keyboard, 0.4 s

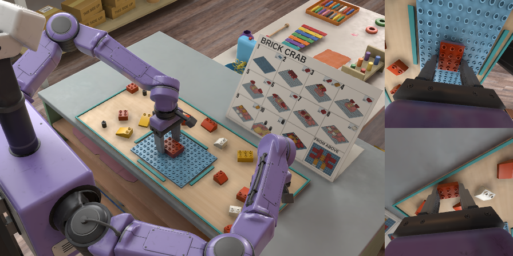R 205 975 733, 0 100 0, -89 0 -46, 46. L -75 969 964, 0 100 0, -69 0 -73, 56. Base. Camera 1004, 0 68 73, 100 0 0

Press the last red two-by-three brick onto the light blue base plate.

R> a1 r8 x10 L> r1 x2
